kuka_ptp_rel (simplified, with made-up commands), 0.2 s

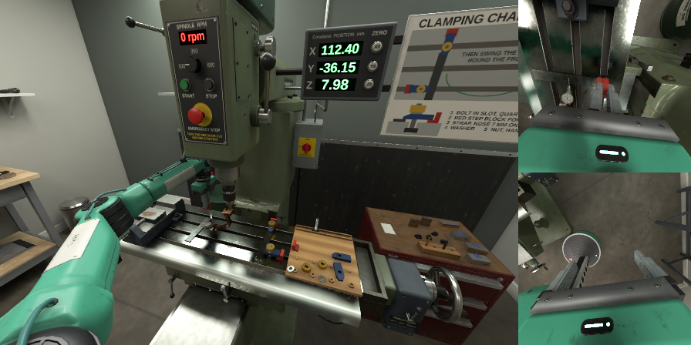R joints 162 71 -124 110 -57 115 -140, 393 -422 380, 0 0 -100, 0 -100 0, 110. L joints 74 64 -64 62 79 -97 -84, 628 642 69, 0 -1 -100, 99 17 0, 9. Torso joints 676. Base. Head 32 24. Camera 133 50 552, 77 48 -41, 53 -85 0

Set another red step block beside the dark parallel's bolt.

R: PTP_REL {A1 0.09, A2 0.02, A3 0.04, A4 0.09, A5 0.07, A6 0.05, A7 0.11}
L: PTP_REL {A1 1.34, A2 -5.05, A3 -0.21, A4 -7.56, A5 -2.23, A6 0.46, A7 0.57}
L: GRIP(0.5)
